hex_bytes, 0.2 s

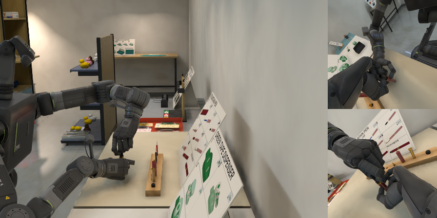R -162 532 1453, 8 29 95, 100 3 -9, 2, tips 18 34 106, 19 58 106, 7 45 63, -10 43 56, -22 41 51. L -161 495 1438, 0 100 2, 42 -1 91, 8, tips 17 -30 106, 18 -63 108, 6 -43 68, -10 -41 60, -22 -41 53. Base. Camera 582, 0 22 98, 100 1 0

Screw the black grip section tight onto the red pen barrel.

800800800800800800FFF8008008008008008008008008008008008008008008007FC8118037F5801365E988008008008008008008007F3820800800800800800800800800800
